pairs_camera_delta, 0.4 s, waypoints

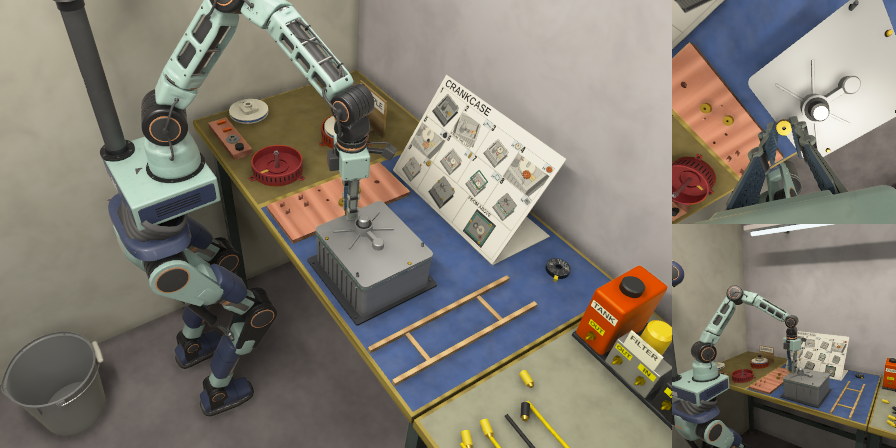R 34 -38 1369, 0 71 70, 20 69 -70, 23. Base. Camera 1061, 0 -72 -70

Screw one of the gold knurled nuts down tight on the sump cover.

position x=-1 y=-1 z=+0 rotation rx=+0.0 ry=+34.8 rz=+33.8 grip=-10 | base forward=+0 left=+0 turn_left=+0.0
